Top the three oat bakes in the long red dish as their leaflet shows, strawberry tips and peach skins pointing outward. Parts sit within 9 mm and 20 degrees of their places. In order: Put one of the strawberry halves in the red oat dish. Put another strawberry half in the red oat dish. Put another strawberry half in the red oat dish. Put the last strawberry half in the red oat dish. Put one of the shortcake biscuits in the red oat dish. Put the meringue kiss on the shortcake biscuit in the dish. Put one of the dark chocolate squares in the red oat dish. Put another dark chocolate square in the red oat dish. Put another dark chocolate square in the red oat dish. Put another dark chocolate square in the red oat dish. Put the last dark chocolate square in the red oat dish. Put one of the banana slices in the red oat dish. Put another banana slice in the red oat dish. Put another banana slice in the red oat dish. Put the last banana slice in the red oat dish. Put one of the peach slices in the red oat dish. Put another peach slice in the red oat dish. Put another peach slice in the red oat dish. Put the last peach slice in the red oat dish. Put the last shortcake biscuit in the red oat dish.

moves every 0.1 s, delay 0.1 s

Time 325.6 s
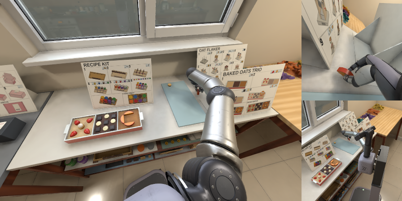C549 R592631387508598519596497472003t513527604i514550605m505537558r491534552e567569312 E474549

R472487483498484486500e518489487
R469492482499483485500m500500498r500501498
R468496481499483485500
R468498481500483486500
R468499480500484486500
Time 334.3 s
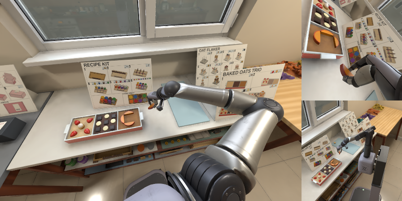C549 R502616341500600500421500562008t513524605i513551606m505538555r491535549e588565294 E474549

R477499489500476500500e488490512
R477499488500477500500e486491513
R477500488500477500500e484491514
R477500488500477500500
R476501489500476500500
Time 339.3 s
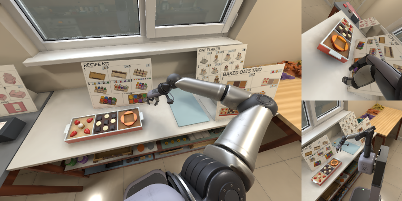C549 R505616345499600500403499525013t513522604i512557605m506536562r491533555e585565296 E474549

R536500536500523499500
R534500537500523499500
R531499539501522500500
R530499541501522500500
R528499542501523500500
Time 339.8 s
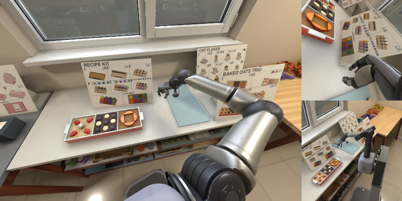C549 R521616361500600500417500556013t513522604i512557605m506536562r491534555e588567293 E474549

R526499543500523499500
R523499545500523499500
R521499546501523499500
R518501547501523500500e477492522
R517504547501523500500e474495523
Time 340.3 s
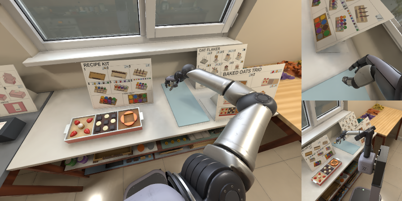C549 R533616381500600500442500581013t513522604i512557605m506536562r491534555e583563298 E474549

R515508548501522500500
R513512548501522500500
R509516544501521500500
R506520537501519500500
R504522526501515499500
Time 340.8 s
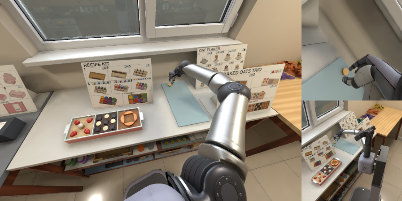C549 R540620401499600500472500596013t513522604i512557605m506536562r491534555e569562309 E474549

R502521516501511499500
R500514507
hold
R499501500500501500500
R500499499
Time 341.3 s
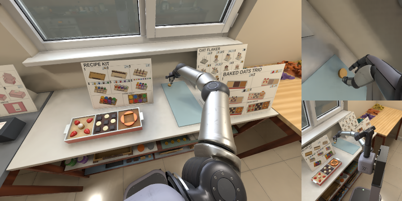C549 R542628409500600500487500599013t513522604i512557605m506536562r491534555e560566315 E474549

hold
R500499499t500495500i501504500
R499501503t500491500i501509500
R498505506500499500500i500508500
R497510506
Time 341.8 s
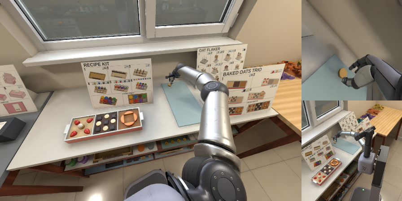C549 R542628409500600500488500599018t513518605i513561605m506537562r491534555e559567315 E474549

R498514503
R499515500
R500514499
R499509499
hold
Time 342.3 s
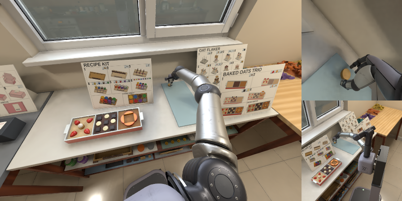C549 R541634411500600500487500599026t513513604i512566605m506537562r491534555e555571317 E474549

hold
hold
R500498499t500505500i500496500
Ri500495500
Rt500505500i500495500
Rt500504500i500495500
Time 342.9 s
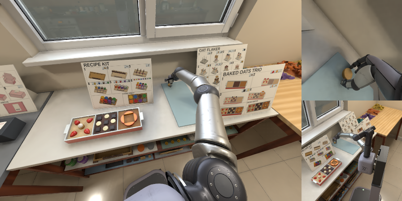C549 R541635411500600500487500599021t513516604i512563605m506537562r491534555e555572317 E474549

Rt500504500i500495500
Rt500504500i500495500
Rt500501500i500499500
R500497499t500505499i501495499m500500499r500500499
R500488498t500507498i501493498m500500497r500500497
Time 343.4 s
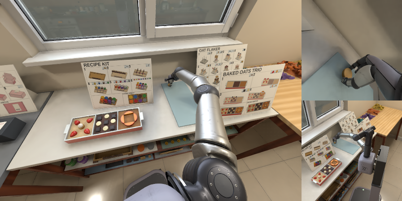C549 R541635411500600500487500599016t513519605i512559606m506537562r491534555e555572317 E474549

R499477496500499499500t500508498i501491498
R496466486500496499500m500500497
R493462473500493500500i501493499m500500497r500500498e535472483
R490465458500491500500r500500498
R486471448500489500500m500500497r500500498
